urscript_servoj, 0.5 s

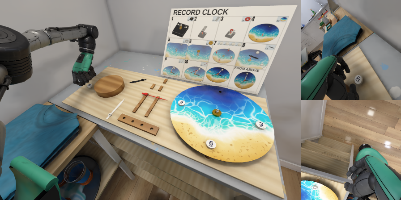R joints 127 124 -94 132 -66 91 -51, 338 -346 117, 40 82 -40, -17 -37 -92, 14, tips 15 32 125, 21 62 126, 4 62 126, -12 61 122, -28 64 109. L joints 124 47 -137 45 114 -114 166, 504 523 43, 1 0 -100, 100 -5 1, 18, tips 17 -24 107, 17 -71 108, 6 -44 74, -10 -40 66, -21 -39 60. Torso joints 151. Base. Head 23 32. Camera 190 35 370, 62 33 -71, 38 -92 -10
servoj([2.2124, 2.1671, -1.6382, 2.3102, -1.1492, 1.5872, -0.8961]) # right
rq_move(217) # right
set_thumb([0.015, 0.032, 0.125]) # right
set_index([0.021, 0.062, 0.126]) # right
set_middle([0.004, 0.062, 0.126]) # right
set_ring([-0.012, 0.061, 0.122]) # right
set_little([-0.028, 0.064, 0.109]) # right
servoj([2.1703, 0.8133, -2.3886, 0.7924, 1.9900, -1.9843, 2.8963]) # left
rq_move(206) # left
set_thumb([0.017, -0.024, 0.107]) # left
set_index([0.017, -0.071, 0.108]) # left
set_middle([0.006, -0.044, 0.074]) # left
set_ring([-0.010, -0.040, 0.066]) # left
set_little([-0.021, -0.039, 0.060]) # left
set_torso([0.151])
set_base([0.000, 0.000, 0.0000])
set_head([0.3985, 0.5592])

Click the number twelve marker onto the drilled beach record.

servoj([2.2129, 2.1684, -1.6373, 2.3101, -1.1483, 1.5883, -0.8971]) # right
rq_move(216) # right
set_index([0.021, 0.062, 0.125]) # right
servoj([2.0962, 0.8272, -2.3219, 0.7642, 1.9428, -1.9617, 2.8827]) # left
set_thumb([0.017, -0.023, 0.107]) # left
set_index([0.017, -0.070, 0.108]) # left
set_middle([0.006, -0.043, 0.074]) # left
set_base([0.000, 0.000, -0.0001])
